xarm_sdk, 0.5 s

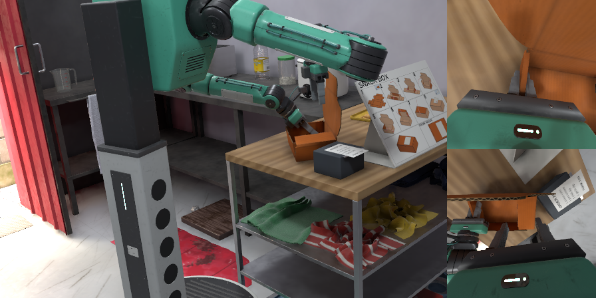R 405 -357 212, 4 -4 -100, -69 -72 0, 60. L 563 -253 34, 40 -55 -73, -80 -60 1, 9. Base. Camera -1125 -1146 629, 74 59 -32, 59 -80 -10
right.set_servo_cartesian([405.1, -357.4, 211.6, 179.9, -3.1, -43.8])
right.set_gripper_position(460)
left.set_servo_cartesian([563.2, -252.7, 33.8, 178.9, -43.3, -52.3])
left.set_gripper_position(69)
base.move(0.0, 0.0, 0.0)

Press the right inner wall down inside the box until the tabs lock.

right.set_servo_cartesian([378.7, -362.0, 156.3, 188.4, -5.9, -54.5])
left.set_servo_cartesian([563.1, -253.7, 31.6, 178.2, -44.6, -51.8])
left.set_gripper_position(33)
